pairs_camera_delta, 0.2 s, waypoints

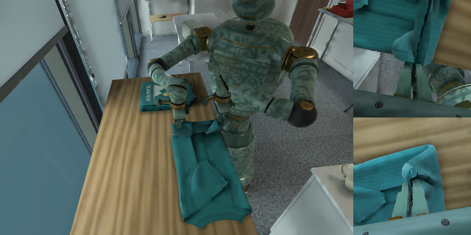R 11 34 927, 3 70 71, -12 -71 70, 4. L 200 6 945, 4 70 71, -11 -70 70, 5. Base. Camera 1617, -4 -74 -68

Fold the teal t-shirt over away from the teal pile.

R: position x=+0 y=+0 z=+0 rotation rx=-0.4 ry=+0.1 rz=-0.1 grip=-4 | L: position x=+1 y=+0 z=+0 rotation rx=-0.3 ry=-0.1 rz=-0.2 grip=+2 | base forward=+44 left=+42 turn_left=+0.0
